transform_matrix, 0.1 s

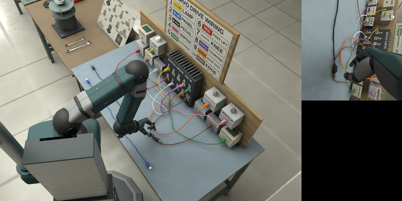R 186 -366 871, -31 -65 -69, 92 -38 -5, 14, tips 16 27 124, 15 68 125, 7 43 74. Base. Camera -542 -261 2158, 59 -7 -80, -12 -99 0
matrix: 0.231 0.923 -0.308 0.186 0.654 -0.381 -0.653 -0.366 -0.720 -0.051 -0.692 0.871; gripper: 0.014; thumb: 0.016 0.027 0.124; index: 0.015 0.068 0.125; middle: 0.007 0.043 0.074
base: 0.000 0.000 0.000

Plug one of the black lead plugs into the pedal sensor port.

matrix: 0.236 0.920 -0.312 0.183 0.653 -0.388 -0.650 -0.371 -0.720 -0.050 -0.692 0.858
